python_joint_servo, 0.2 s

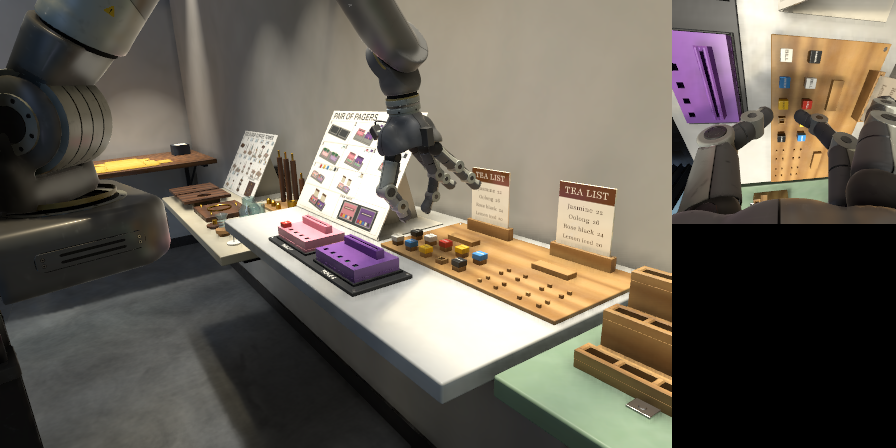R joints 45 36 41 106 -48 50 12, 609 -122 100, 12 -2 -99, 97 -19 12, 28, tips 0 -27 176, 30 117 164, 0 24 178, -30 125 157. Torso joints 783. Base. Camera -45 -681 327, 61 74 -29, 76 -65 -7
arm.servo_j([0.785, 0.633, 0.717, 1.852, -0.830, 0.870, 0.208])
arm.gripper.move(0.028)
arm.move_thumb(0.000, -0.027, 0.176)
arm.move_index(0.030, 0.117, 0.164)
arm.move_middle(0.000, 0.024, 0.178)
arm.move_ring(-0.030, 0.125, 0.157)
torso.move(0.783)
base.move(0.000, 0.000, 0.000)

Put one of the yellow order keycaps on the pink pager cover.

arm.servo_j([0.766, 0.690, 0.666, 1.841, -0.861, 0.808, 0.235])
arm.move_index(0.030, 0.121, 0.160)
